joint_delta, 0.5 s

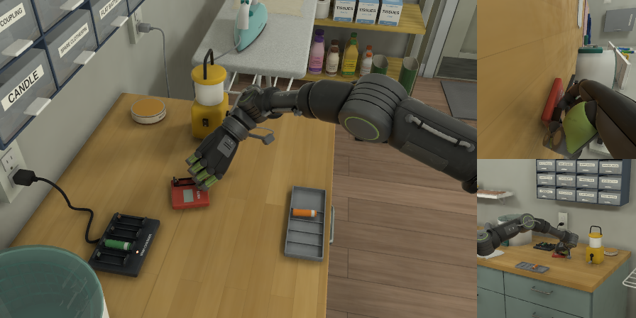R joints 112 27 -38 55 -91 75 8, 585 -410 18, 69 -11 -72, 19 98 4, 13, tips 18 30 98, 21 69 98, 7 50 70, -12 46 64, -26 44 58. Torso joints 735. Camera 543 322 704, -5 -76 -65, -100 6 1

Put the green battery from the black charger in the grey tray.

R596438498683548377484496t501503498i500498499m500500496r500500497l500500498
